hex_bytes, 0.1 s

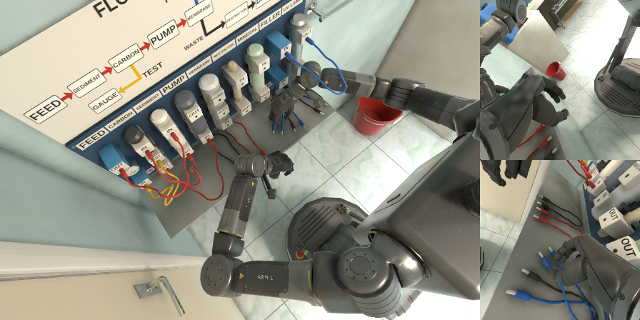R 66 928 540, 0 100 0, -93 0 -37, 21, tips 15 29 124, 24 65 125, 6 65 125, -10 40 66, -21 40 59. L 47 910 300, 0 100 1, -89 0 -46, 21, tips 15 -29 124, 24 -65 125, 6 -65 125, -10 -40 66, -21 -39 59. Base. Camera 972, -10 92 37, 99 11 0

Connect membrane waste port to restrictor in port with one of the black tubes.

8137FF80180280280EC95800800800800800800800800800800800800800800800800800800800800800C74800800800800800800800800800800800800800800800800800800
